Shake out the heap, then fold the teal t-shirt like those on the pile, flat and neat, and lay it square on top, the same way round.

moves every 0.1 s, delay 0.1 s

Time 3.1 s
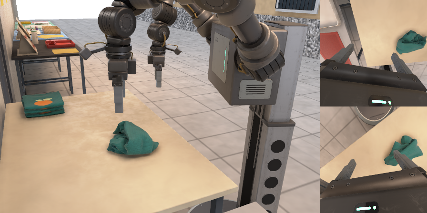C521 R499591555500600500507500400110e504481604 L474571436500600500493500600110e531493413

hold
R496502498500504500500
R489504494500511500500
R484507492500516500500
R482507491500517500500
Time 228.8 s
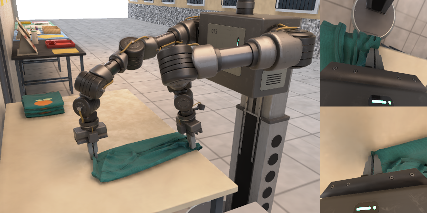C521 R439645485504600502588496548004e472554528 L535643506522597510548498412001e512546446

L496501512
L496501512
L495501512
L495501511
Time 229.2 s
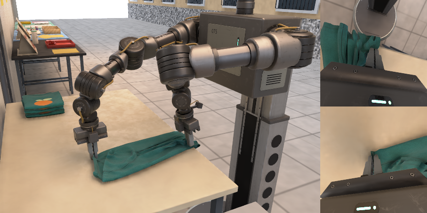C521 R439645485504600502588496548004e472554528 L533643510522597510548498412001e511547451

L495501512
L496500511
L496496508
L496491505
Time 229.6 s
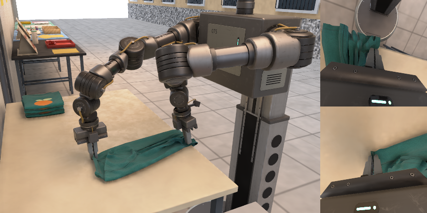C521 R439645485504600502588496548004e472554528 L531643515522597510548498412001e510546455

L496487503
L497486503
L497486503
L497488503
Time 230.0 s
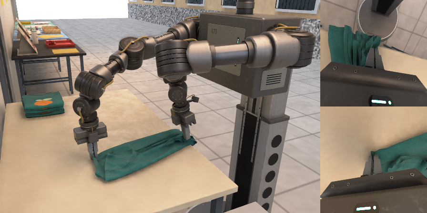C521 R439645485504600502588496548004e472554528 L530638516522597510548498412001e510542455

L498492502
hold
hold
hold
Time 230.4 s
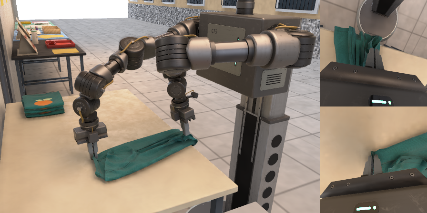C521 R439645485504600502588496548004e472554528 L529635517522597510548498412001e509541456

L499500498502493499500
L498500497504486499500e504503479
L498500497505483498500
L498500497506483498500
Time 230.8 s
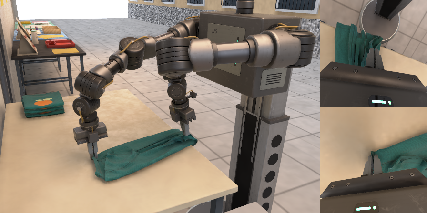C521 R439645485504600502588496548004e473554528 L529635516521596517560501420001e511542449

L499500497506483498500
L498499497505482499500
L498500497505482499500
L498500497505483498500
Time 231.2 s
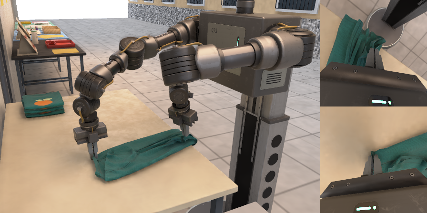C521 R439645485504600502588496548004e473554528 L528635515517594529578505438000e514547438

L498500497505483498500
L498499497505482498500
L497499497506482499500
L497500496506483499500
